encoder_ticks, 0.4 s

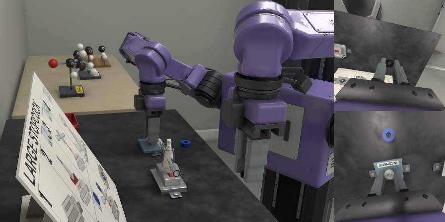R joints 138 61 66 128 -24 -113 127, 368 -207 33, 0 -1 -100, 47 88 0, 26. L joints 150 14 26 66 12 -112 25, 556 220 161, 0 0 -100, 48 88 0, 23. Torso joints 546. Base. Camera 1044 522 444, -67 -67 -32, -71 70 3
3621,2748,2796,3499,1771,761,3496,26,3759,2211,2345,2798,2185,778,2330,23,546,0,0,2048

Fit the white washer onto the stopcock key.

3659,2731,2800,3470,1830,725,3504,21,3760,2211,2345,2799,2185,778,2330,17,546,0,0,2048
